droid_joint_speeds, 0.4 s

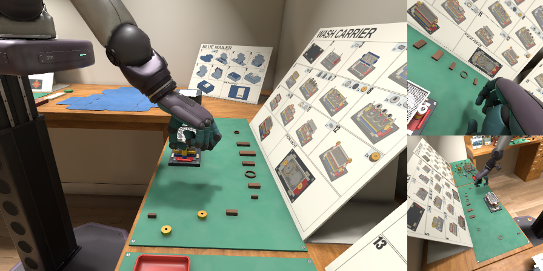R joints 44 58 29 102 -3 -6 -39, 570 -122 958, 1 1 -100, 99 14 1, 16, tips 16 25 107, 17 67 108, 6 44 74, -10 41 66, -21 39 59. Torso joints 855. Base. Camera 690 -547 1186, -21 89 -39, 97 24 3

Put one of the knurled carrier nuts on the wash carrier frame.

[0.14, 0.28, 0.04, -0.44, -0.12, 0.24, -0.07, 0.90, -0.001, 0.001, 0.000, -0.001, -0.002, 0.002, 0.003, 0.000, -0.001, 0.000, -0.003, 0.002, -0.001, -0.002, 0.000, 0.000, 0.000, 0.000, 0.000]
